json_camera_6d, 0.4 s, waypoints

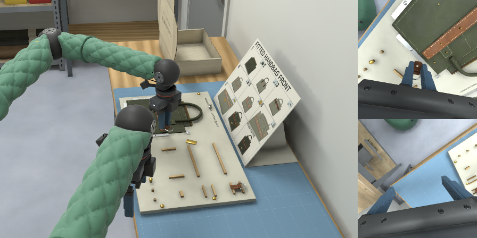R -104 182 1207, -4 81 58, 18 -56 81, 110. L -50 17 1745, -5 81 58, 69 -39 61, 17. Base. Camera 1101, 4 -81 -58
{"right": {"position": [-0.104, 0.182, 1.207], "rotation": [-0.982, -0.142, 0.125, 0.184, -0.564, 0.805], "gripper": 0.110}, "left": {"position": [-0.050, 0.017, 1.745], "rotation": [-0.721, -0.434, 0.540, 0.691, -0.394, 0.606], "gripper": 0.017}, "base": [0.000, 0.000, 0.000]}

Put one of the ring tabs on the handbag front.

{"right": {"position": [-0.104, 0.182, 1.207], "rotation": [-0.982, -0.143, 0.124, 0.184, -0.563, 0.806], "gripper": 0.110}, "left": {"position": [-0.030, 0.009, 1.769], "rotation": [-0.977, -0.160, 0.140, 0.207, -0.563, 0.800], "gripper": 0.000}, "base": [0.000, 0.000, 0.000]}
